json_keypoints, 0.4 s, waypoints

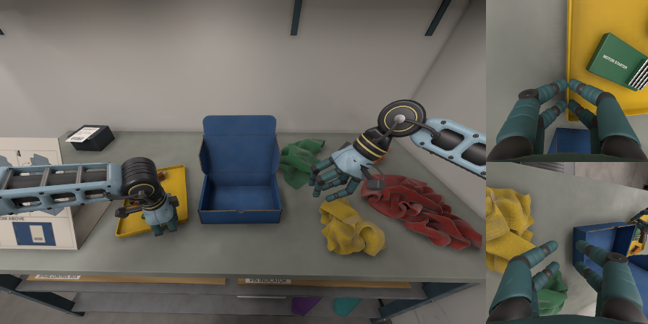R 451 -202 966, -1 43 -90, -1 90 43, 24, tips 18 -20 131, 19 20 131, -19 20 131, -19 -20 131. L 429 218 841, 14 4 -99, 95 29 14, 0, tips 18 8 130, 19 -6 130, -19 -6 131, -19 7 131. Base. Camera 138 0 1328, 76 0 -65, 0 -100 0
{"right": {"points": [452.2, -253.6, 1074.8, 451.4, -222.5, 956.8, 450.9, -182.3, 975.8], "thumb": [18.5, -20.5, 131.3], "index": [18.6, 20.2, 130.8], "middle": [-18.6, 20.3, 130.8], "ring": [-18.6, -20.0, 130.8]}, "left": {"points": [412.8, 213.8, 959.6, 438.7, 221.2, 842.2, 419.8, 215.3, 839.4], "thumb": [18.3, 7.9, 130.3], "index": [18.6, -5.6, 129.9], "middle": [-18.6, -5.9, 130.8], "ring": [-18.6, 7.4, 130.6]}, "base": [0.0, 0.0, 0.000]}

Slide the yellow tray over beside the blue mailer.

{"right": {"points": [452.1, -253.8, 1074.9, 451.3, -222.6, 956.9, 450.8, -182.5, 975.8], "thumb": [18.4, -19.8, 131.0], "index": [18.6, 20.8, 131.2], "middle": [-18.6, 20.1, 131.1], "ring": [-18.6, -20.1, 130.8]}, "left": {"points": [383.7, 209.0, 960.8, 403.9, 214.9, 842.2, 384.7, 209.1, 840.4], "thumb": [18.4, -6.5, 122.9], "index": [18.6, 13.5, 118.9], "middle": [-18.6, 17.0, 117.1], "ring": [-18.6, -15.9, 117.6]}, "base": [0.0, 0.1, 0.000]}
